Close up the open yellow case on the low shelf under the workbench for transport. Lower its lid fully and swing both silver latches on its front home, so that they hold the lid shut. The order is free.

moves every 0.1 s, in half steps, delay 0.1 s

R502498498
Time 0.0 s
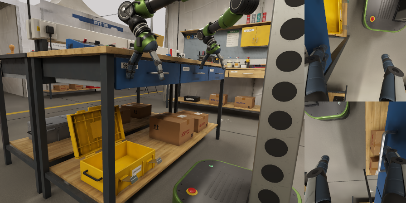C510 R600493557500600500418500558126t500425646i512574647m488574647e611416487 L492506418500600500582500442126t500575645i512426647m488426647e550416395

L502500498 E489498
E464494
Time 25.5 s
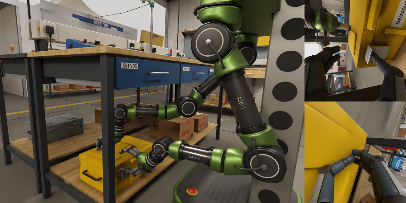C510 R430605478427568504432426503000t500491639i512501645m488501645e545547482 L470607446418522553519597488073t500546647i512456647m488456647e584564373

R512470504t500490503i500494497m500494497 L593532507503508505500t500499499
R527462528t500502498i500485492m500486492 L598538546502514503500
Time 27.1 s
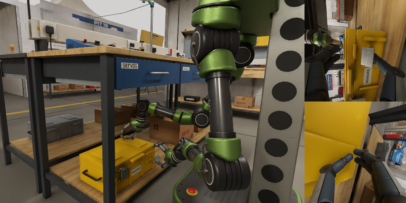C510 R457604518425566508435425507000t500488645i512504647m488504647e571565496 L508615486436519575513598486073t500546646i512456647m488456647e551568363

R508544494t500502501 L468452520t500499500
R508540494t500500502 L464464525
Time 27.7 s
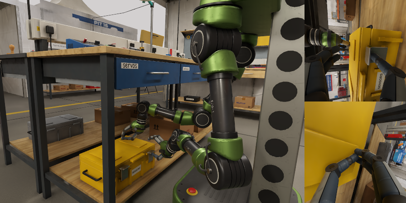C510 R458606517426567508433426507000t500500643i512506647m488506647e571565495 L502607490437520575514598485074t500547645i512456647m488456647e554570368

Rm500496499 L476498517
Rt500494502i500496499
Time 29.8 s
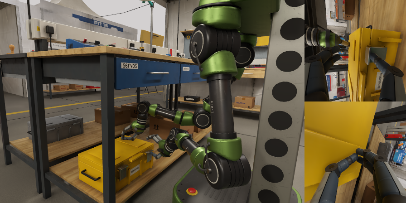C510 R459605516426566508434425507001t500495644i512513648m488513648e572566495 L501607490437521574515598484070t500543647i512456647m488456647e554570369

R561420486503506518500t500468500 L517484420496496498500t500499499
R587428480503506518500t500481499 L494482416494494495500t500504500
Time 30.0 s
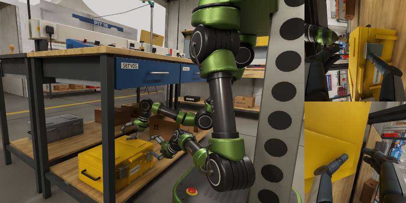C510 R462599516423563510437422508045t500468646i512531648m488531647e575567494 L504606485436521574515598484066t500539646i512456647m488456647e554569364

R609438477504506519500t500495499 L477480416493494493500t500506500
R619448475502506520500t500502500 L468478417491494494500
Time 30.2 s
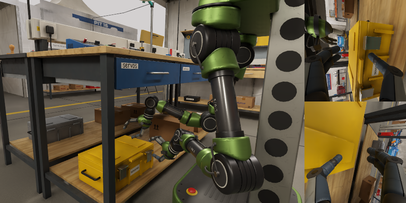C510 R469593514420559512441420508062t500458645i512537647m488537647e581570493 L503605478436524573516597483069t500542646i512456647m488456647e556566358

R624452474503506518500 L466478417491494494500
R625454475503506518500 L465478419490494493500
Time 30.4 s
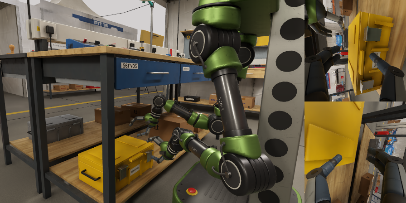C510 R478589512417555513446416508061t500459645i512538647m488538647e591572491 L501603471435527571519596480072t500545646i512456647m488456647e561564355

R625454475502506516500 L464480418491492491500
R619456477502504516500 L466480424491492491500
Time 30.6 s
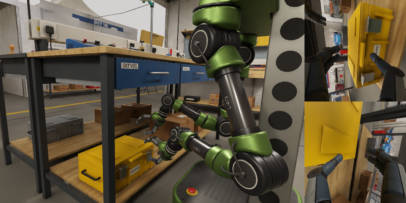C510 R488585510415551515450414509060t500461645i512538647m488538647e602574488 L498601465435530569521595478072t500545646i512456647m488456647e567562353

R586468483501504512500 L475486444
L487492468
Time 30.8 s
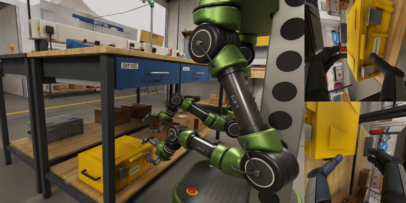C510 R497582509413547516454412509060t500461645i512538647m488538647e612574486 L495600459434533567524594476072t500545646i512456647m488456647e574560354

hold
hold
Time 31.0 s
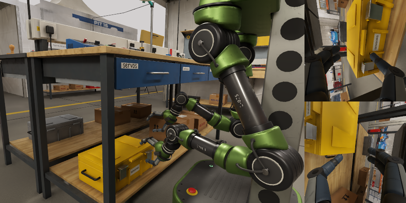C510 R501580508413546517455411509060t500461645i512538647m488538647e619574485 L494599456434534567525594476072t500545646i512456647m488456647e579559355

hold
hold
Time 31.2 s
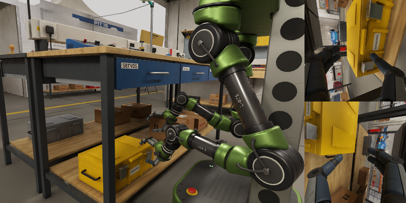C510 R501580508413546517455411509060t500461645i512538647m488538647e619574485 L494599456434534567525594476072t500545646i512456647m488456647e579559355

hold
hold
